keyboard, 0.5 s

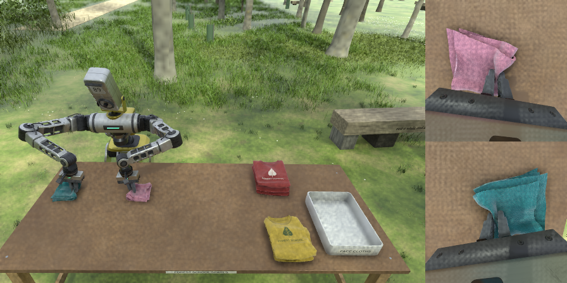R -744 1039 1082, -10 99 -1, -99 -10 -1, 9. L -423 1039 1083, 11 99 -1, -99 11 -2, 9. Base. Camera 1803, 1 54 84, 100 -2 0

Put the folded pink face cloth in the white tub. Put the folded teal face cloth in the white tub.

R> a6 r27 s1 l1 x4 L> d7 r27 j1 x4
